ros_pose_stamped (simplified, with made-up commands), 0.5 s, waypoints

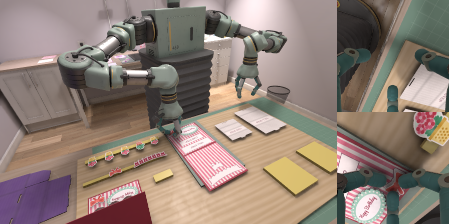R 376 -226 18, 11 -1 -99, -99 5 -11, 20, tips 0 -19 133, 15 9 132, -16 9 132. L 339 215 70, 0 0 -100, 67 74 0, 72, tips 0 44 147, 38 -22 147, -38 -22 147. Base. Camera 850 -472 459, -76 37 -53, 47 88 -6
right_pose: {position: {x: 0.3761, y: -0.2260, z: 0.0182}, orientation: {x: -0.686, y: 0.725, z: -0.039, w: 0.037}}
right_gripper: {position: 0.0199}
right_thumb: {thumb_x: 0.0000, thumb_y: -0.0185, thumb_z: 0.1331}
right_index: {index_x: 0.0147, index_y: 0.0088, index_z: 0.1318}
right_middle: {middle_x: -0.0158, middle_y: 0.0090, middle_z: 0.1317}
left_pose: {position: {x: 0.3393, y: 0.2146, z: 0.0702}, orientation: {x: 0.360, y: 0.933, z: -0.001, w: 0.001}}
left_gripper: {position: 0.0717}
left_thumb: {thumb_x: 0.0000, thumb_y: 0.0437, thumb_z: 0.1466}
left_index: {index_x: 0.0380, index_y: -0.0222, index_z: 0.1465}
left_middle: {middle_x: -0.0378, middle_y: -0.0221, middle_z: 0.1465}
base: {forward: 0.0000, left: 0.0000, turn_left: 0.000}

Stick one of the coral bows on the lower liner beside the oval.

right_pose: {position: {x: 0.3763, y: -0.2266, z: 0.0408}, orientation: {x: -0.687, y: 0.726, z: -0.024, w: 0.022}}
right_gripper: {position: 0.0312}
right_thumb: {thumb_x: 0.0000, thumb_y: -0.0209, thumb_z: 0.1331}
right_index: {index_x: 0.0215, index_y: 0.0122, index_z: 0.1332}
right_middle: {middle_x: -0.0197, middle_y: 0.0118, middle_z: 0.1332}
left_pose: {position: {x: 0.3392, y: 0.2145, z: 0.0703}, orientation: {x: 0.360, y: 0.933, z: 0.000, w: 0.001}}
left_gripper: {position: 0.0718}
left_thumb: {thumb_x: 0.0000, thumb_y: 0.0443, thumb_z: 0.1466}
left_index: {index_x: 0.0382, index_y: -0.0221, index_z: 0.1469}
left_middle: {middle_x: -0.0376, middle_y: -0.0222, middle_z: 0.1466}
